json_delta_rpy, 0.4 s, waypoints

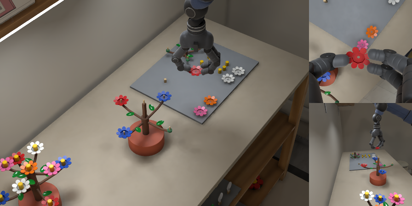R 686 -140 197, -4 -1 -100, -97 -26 4, 33, tips 0 -33 159, 15 22 160, -15 24 161. Base. Camera 306 1153 1390, 27 -65 -71, -93 -36 -3

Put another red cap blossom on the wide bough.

{"arm": {"position": {"x": 5.2, "y": 143.0, "z": 9.4}, "rotation": {"roll": 0.4, "pitch": -0.2, "yaw": -5.2}, "grip": 0.12, "thumb": {"thumb_x": 0.0, "thumb_y": 5.0, "thumb_z": -2.0}, "index": {"index_x": 0.0, "index_y": -3.0, "index_z": -1.2}, "middle": {"middle_x": 0.0, "middle_y": -4.8, "middle_z": -2.0}}}
